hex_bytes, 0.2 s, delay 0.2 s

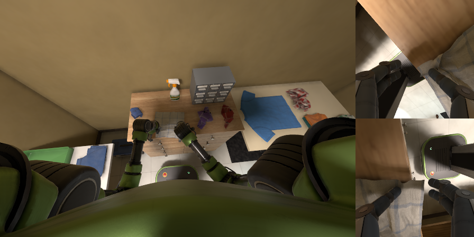R 24 834 288, 0 100 -8, 3 -8 -100, 50, tips 0 -34 146, 12 33 146, -12 33 146. L -170 816 280, -11 99 -13, 63 17 75, 50, tips 0 34 145, 12 -33 147, -12 -33 147. Base. Camera 1015, 0 89 46, 100 0 0

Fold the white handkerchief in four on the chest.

8008008008008008009C780080080080080080080080080080080280B8008008009A3800800800800800800800800800800800800
